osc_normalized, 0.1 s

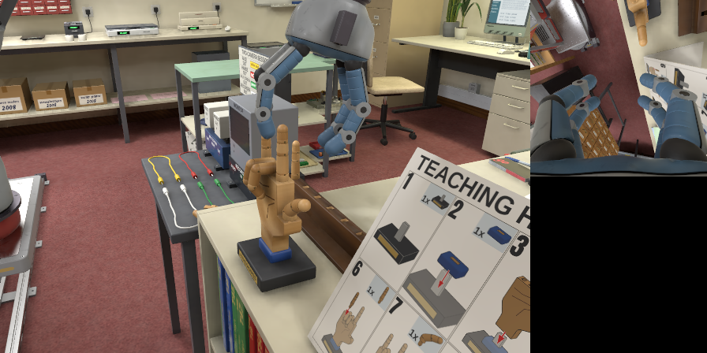R 746 -354 301, -31 1 -95, 91 -28 -30, 59, tips 18 -38 146, 18 38 147, -18 38 147, -18 -38 147. Camera 529 -791 460, 34 85 -41, 93 -37 -1

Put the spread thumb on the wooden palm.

[-0.009, -0.014, 0.008, 0.000, 0.000, 0.000, 0.05, 0.000, 0.000, 0.000, 0.000, 0.000, 0.000, 0.000, 0.000, 0.000, 0.000, 0.000, 0.000]
